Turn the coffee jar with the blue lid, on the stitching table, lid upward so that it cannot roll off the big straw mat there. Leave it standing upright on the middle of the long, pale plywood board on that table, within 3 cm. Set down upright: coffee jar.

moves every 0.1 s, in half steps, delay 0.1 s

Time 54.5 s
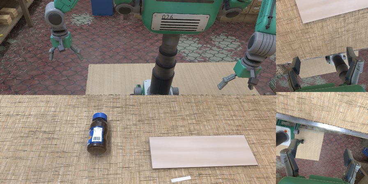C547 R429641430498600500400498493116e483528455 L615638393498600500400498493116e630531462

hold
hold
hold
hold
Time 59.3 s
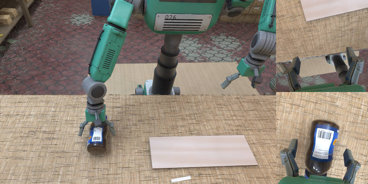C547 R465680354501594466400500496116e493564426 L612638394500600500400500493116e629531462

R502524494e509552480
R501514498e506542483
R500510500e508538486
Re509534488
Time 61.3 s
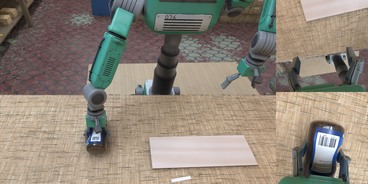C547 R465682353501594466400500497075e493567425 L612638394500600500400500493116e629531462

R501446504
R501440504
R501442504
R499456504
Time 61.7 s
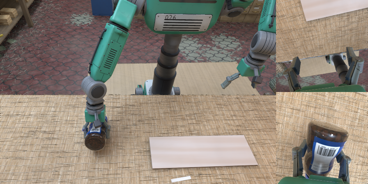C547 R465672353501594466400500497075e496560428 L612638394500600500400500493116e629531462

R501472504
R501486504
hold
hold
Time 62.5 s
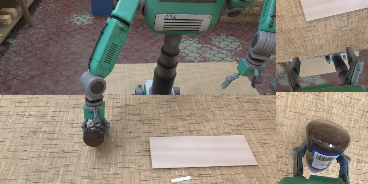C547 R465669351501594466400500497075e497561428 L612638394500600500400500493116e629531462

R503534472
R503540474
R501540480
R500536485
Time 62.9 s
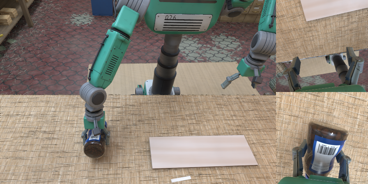C547 R466677345501594467400500497074e496570424 L612638394500600500400500493116e629531463

R501530490e501564480
R502522494e505558483
R502514499498498501517
R501508504
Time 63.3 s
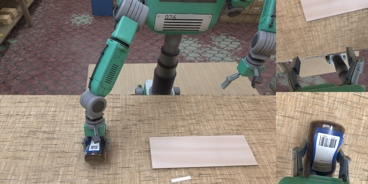C547 R466683342501594466400500497074e496576422 L612638394500600500400500493116e629530462

R500502506
hold
hold
hold
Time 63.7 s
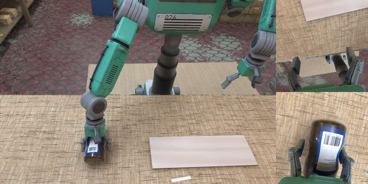C547 R466683343501594466400499496092e496576422 L612638394500600500400500493116e629530462

hold
hold
R494500507501500498500
R487500509501498498460
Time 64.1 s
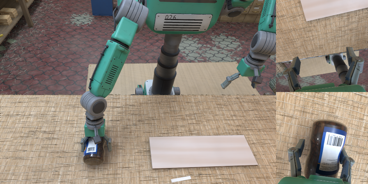C547 R465683343501594466400500496092e495576422 L612638394500600500400500493116e629530462

R490502508500498500460
R497500505498500499460
R501500504498500499460
R501498504500500500490
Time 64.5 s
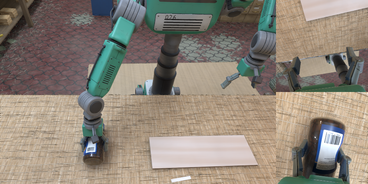C547 R464684343502594466400501495075e493576422 L612638394500600500400500493116e629530462

R501496504500500500490
R501494504498500499490
R501488504498500499490
R501480504
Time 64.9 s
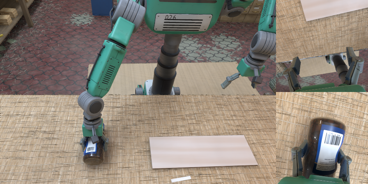C547 R464683343502594466400501495075e493575422 L612638394500600500400500493116e629530462

R501464504
R501450504
R501438504
R501440504
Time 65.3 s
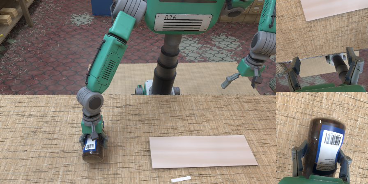C547 R464675343502594465400501495075e495570424 L612638394500600500400500493116e629530462

R500454506
R499468504
R501482504
hold
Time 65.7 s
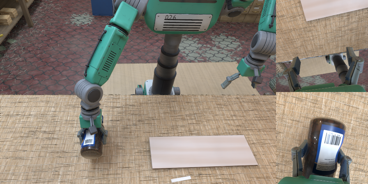C547 R464668343502594466400501495075e496566425 L612638394500600500400500493116e629530462

hold
R501496504
R503494505
R511490505503504497500
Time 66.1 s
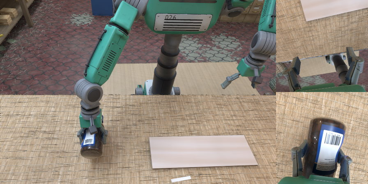C547 R464668343502594466400501495075e496566425 L612638394500600500400500493116e629530462

R523484506508510492500e520538487
R536478505512514487500e524540486
R548476506513518483500
R556476506516522479500
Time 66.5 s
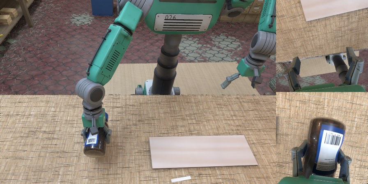C547 R470665343508596472401509505075e501566425 L612638394500600500400500493116e629530463

R563478506518524478500
R566482507519524476500
R569482506519524476500
R566484507517524475500
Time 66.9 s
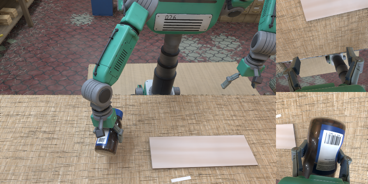C547 R483662344519597483406523524075e504568425 L612638394500600500400500493116e629530462

R569486506517524475500
R568488508519524476500
R569488506519524476500e495550480
R569490506517524475500e497550481
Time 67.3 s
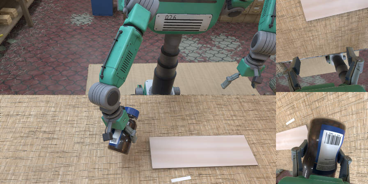C547 R497660344533594491417534544075e505570425 L612638394500600500400500493116e629530462

R570490508517524475500
R568490508519524476500
R568492508519524476500
R567494505519524476500
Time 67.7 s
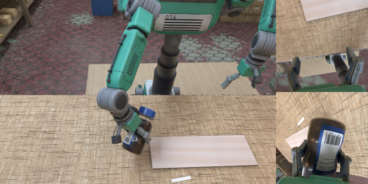C547 R511659344547588496432539562075e506572424 L612638394500600500400500493116e629530462

R569494506517524475500
R569492506517524475500
R568494508517526475500
R566494507517526475500
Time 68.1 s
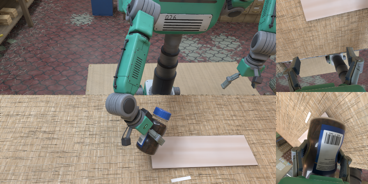C547 R527658344563578496455540580075e506574424 L612638394500600500400500493116e629530462

R566496507519524476500e502550486
R567498505519524476500
R569500506519524476500
R567500505517524475500
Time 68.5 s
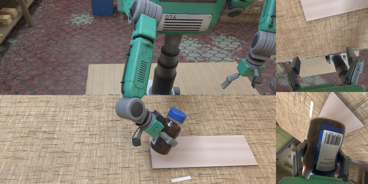C547 R539659344573568495473535590075e508576423 L612638394500600500400500493116e629530462

R567498505517524475500
R567500505517526475500
R567502505517526475500
R564506507519524476500e513552491
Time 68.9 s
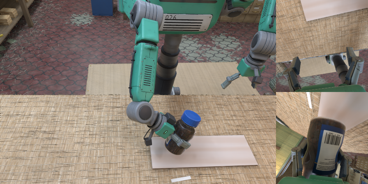C547 R553659344582556489496526596075e510578423 L612638394500600500400500493116e629530463

R564506507519524476500
R564508507517524475500
R563510506516526477500
R556514506516524479500
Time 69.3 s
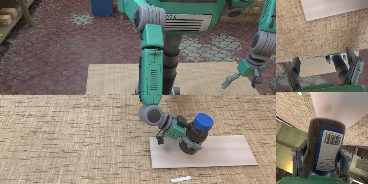C547 R566661344588543480516512598075e513582423 L612638394500600500400500493116e629530463

R550514505515520481500
R542514505512516485500
R534514505509514488500
R530518506504508493500
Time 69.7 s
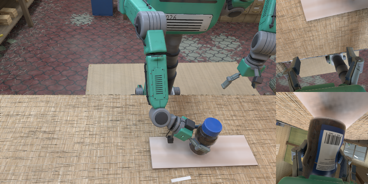C547 R577665344590535472530500595075e514586422 L612638394500600500400500493116e629530463

R523520506
R516518508
R507510506
R500506506
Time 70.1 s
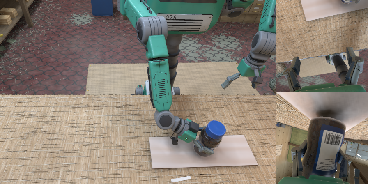C547 R580669344590534472530500595075e515590422 L612638394500600500400500493116e629530463

hold
hold
hold
R497498505
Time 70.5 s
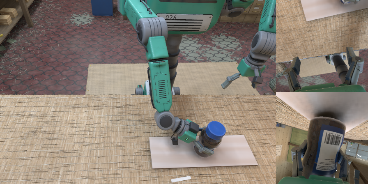C547 R580669344590534472530500595075e515591422 L612638394500600500400500493116e629530463

R497504505
R497508505
R497508505
R497504505
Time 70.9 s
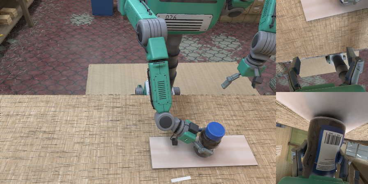C547 R580671344590534472530500595075e515592422 L612638394500600500400500493116e629530463

R498504506
R498506506
R498506506
R497504505
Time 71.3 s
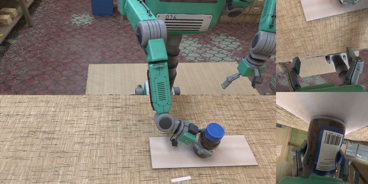C547 R580672344590534472530500595075e515594422 L612638394500600500400500493116e629530463

R497506505e507544498
R498498506e501532498
hold
L499502502
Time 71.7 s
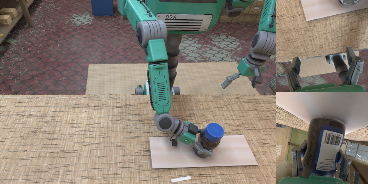C547 R580672344590534472530500595075e515594422 L613638394500600500400500493116e629530462

R497498505
hold
hold
R497498505500500500537
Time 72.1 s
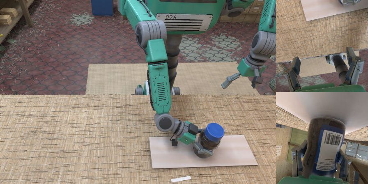C547 R580672344590534472530500595075e515594421 L613638394500600500400500493116e629531462

R497500505
hold
hold
hold
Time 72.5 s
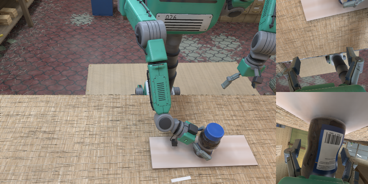C547 R580672344590534472530500595116e515594421 L613638394500600500400500493116e629530462

hold
hold
R492496506
R483492510
